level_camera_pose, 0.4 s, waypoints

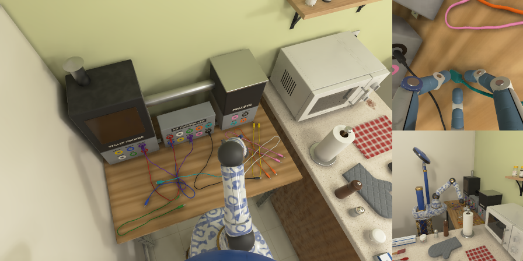R 145 1299 611, -23 85 47, 38 52 -77, 26, tips 0 -21 147, 18 10 147, -18 10 147. Base. Camera 1335, -1 87 49, 100 1 0
R536825403477585547538552423026t500500500i500500500m500500500 B500500500

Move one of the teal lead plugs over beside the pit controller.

R536827402477588542541548423026
